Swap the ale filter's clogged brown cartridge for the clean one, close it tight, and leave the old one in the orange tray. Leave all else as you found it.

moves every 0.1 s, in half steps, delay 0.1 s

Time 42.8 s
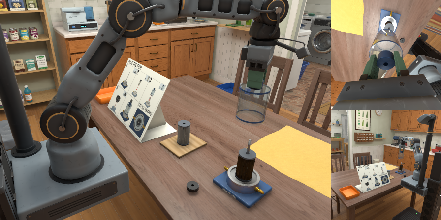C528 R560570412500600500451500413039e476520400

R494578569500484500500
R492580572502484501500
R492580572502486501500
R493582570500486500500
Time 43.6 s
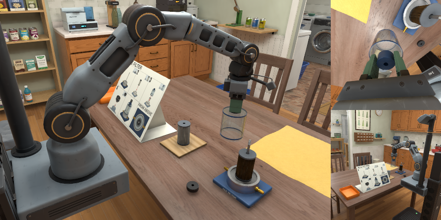C528 R558606441499600499472499404039e482529413

R498594521
R499576509
R499558502
R500538500
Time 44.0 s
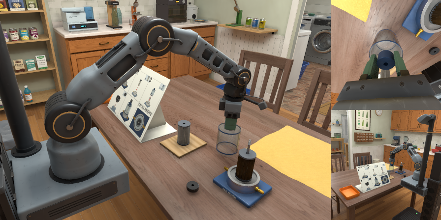C528 R557626447500600500475500403039e488536418

R500524500
R500512500
hold
hold
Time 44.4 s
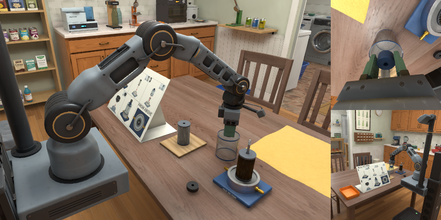C528 R557632447500600500475500403039e489539418

R498504499500498500537
hold
hold
hold
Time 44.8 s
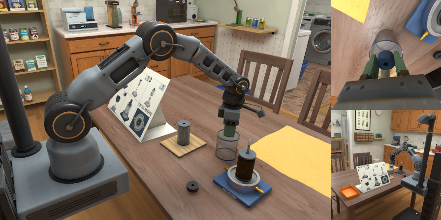C528 R557632447500600500476500403040e489539418

hold
R499506497
hold
hold
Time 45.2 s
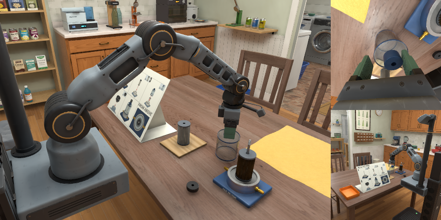C528 R557631447501600500476500403076e489539418

R500488500
R500466500
R500438500
R500414500
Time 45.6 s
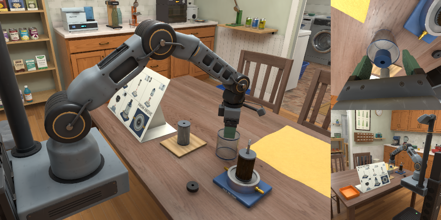C528 R557629447500600500476500403076e488537418

R501402488500504500500
R502404472500506500500
R504422447499510502500
R508446421499516502500
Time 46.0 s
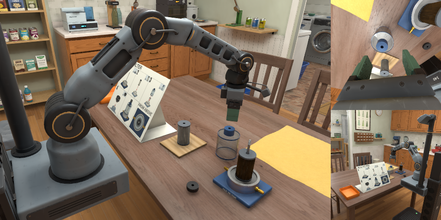C528 R557609444501600500473500404076e483530414

R510470403500522500500
R511488394500524500500
R510504396500522500500
R509518397500520500500
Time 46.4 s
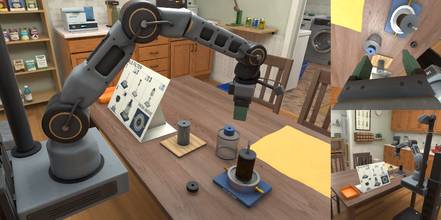C528 R559601424500600500459500409076e480525405

R507540418500518500500
R505568446499512502500
R504582469499506502500
R501580488
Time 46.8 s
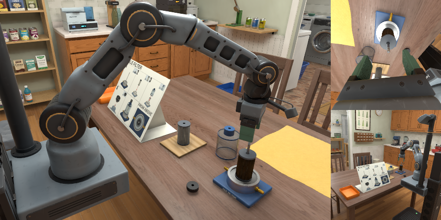C528 R561610406500600500448500415076e483526398

R499568497
R502550501
R502528501
R499512502
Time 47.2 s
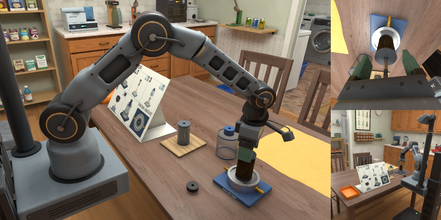C528 R561625404499600500447500415076e488531398

hold
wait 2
R500498500500500500460
R500498500500500500460
R501500498500500500460
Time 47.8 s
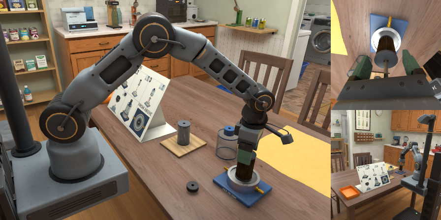C528 R561626404499600500447500415076e489532398

hold
R500500500500500500460
R499500502500500500460
R500500500500500500460
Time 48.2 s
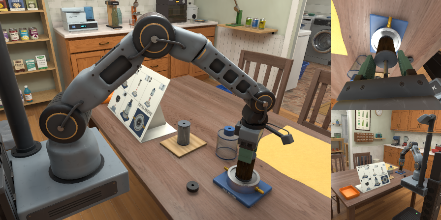C528 R561626404499600500447500415053e489532398

R500500500500500500490
R500490500500500500490
R500474500500500500490
R500450500
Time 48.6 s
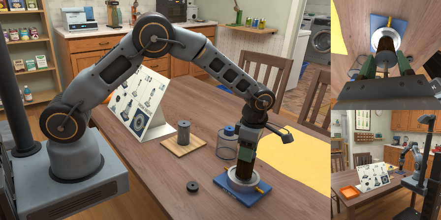C528 R561625404499600500447500415052e488531398

R498430499
R500414500
R500406500
R500400500
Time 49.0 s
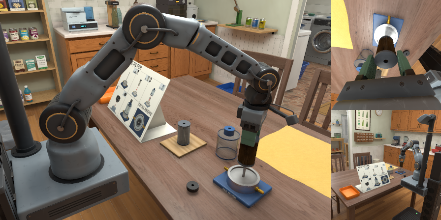C528 R561608404500600500447500415052e484526398

R497400501
R500398500
R500398500
R497402501
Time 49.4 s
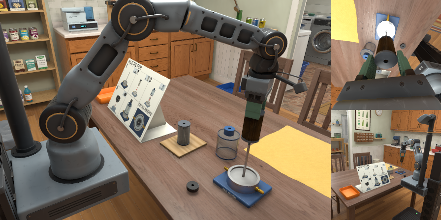C528 R561586404500600500447500415052e478522397

R496408499
R484424499
R466448496
R443470495
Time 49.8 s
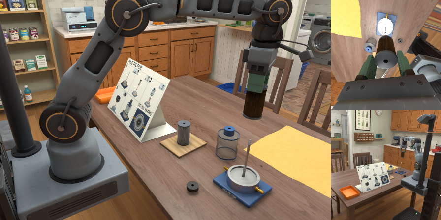C528 R558567404500600500447500415052e475519397

R421488492
R405496491500500500500
R397498491
R402498491
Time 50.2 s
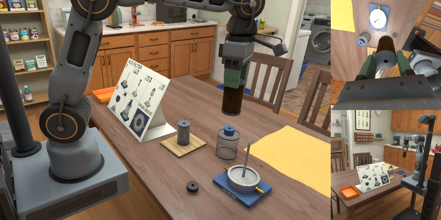C528 R540565402500600500447500415052e458511396

R409500492
R421500492
R444500493
R468500498
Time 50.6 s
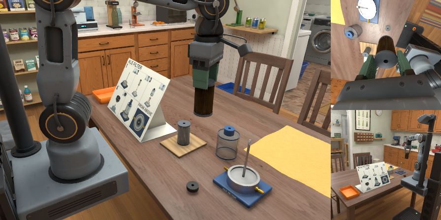C528 R521565401500600500447500415052e438506394

R488500499
hold
hold
hold
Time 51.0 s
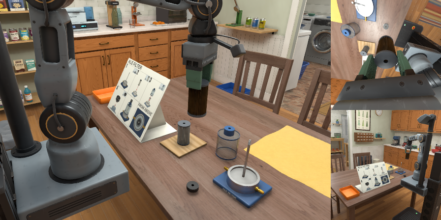C528 R518565401500600500447500415052e434506394

B500500501
B497500508
B492500521
B486500536
B481499550
